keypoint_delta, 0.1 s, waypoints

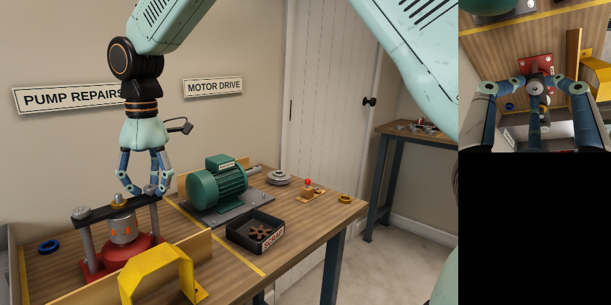R -169 237 500, -1 100 -1, -2 -1 -100, 35, tips 0 -26 146, 22 13 146, -22 13 146. Base. Camera 390, -1 31 95, 100 2 0

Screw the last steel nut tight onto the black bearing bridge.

R500500500470499480529500520t500505500i496498500m504498500 B500501500
